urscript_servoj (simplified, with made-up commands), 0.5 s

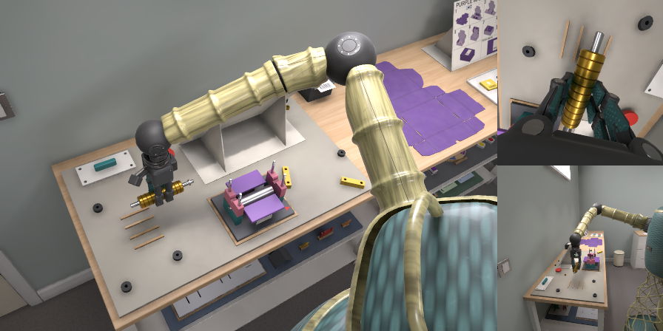R joints 111 29 57 104 -76 -64 -15, 728 -58 139, 1 0 -100, 99 -16 1, 35. Torso joints 728. Base. Camera 130 248 1097, 43 -46 -78, -65 -76 10
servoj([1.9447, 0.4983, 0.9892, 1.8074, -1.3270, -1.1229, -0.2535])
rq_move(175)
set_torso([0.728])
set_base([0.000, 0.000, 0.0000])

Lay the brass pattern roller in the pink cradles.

servoj([2.0878, 0.7030, 0.9827, 1.9791, -1.2939, -1.2169, -0.3018])
rq_move(201)
set_torso([0.729])
set_base([0.000, 0.000, -0.0001])
